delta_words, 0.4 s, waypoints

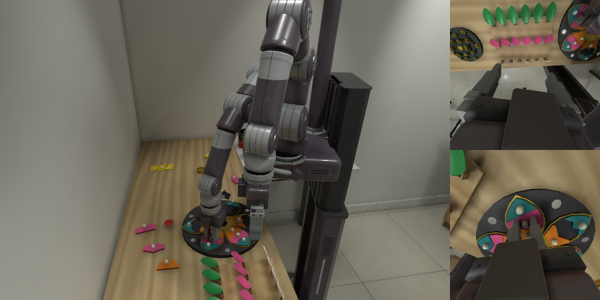R -47 737 772, 1 100 1, -90 1 44, 22. L 77 477 557, 0 100 0, 10 0 99, 94. Base. Camera 1574, 0 45 89, 100 0 0

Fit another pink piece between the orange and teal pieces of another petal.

R up 7 close 3 L right 0 tipaway 0 B500500500
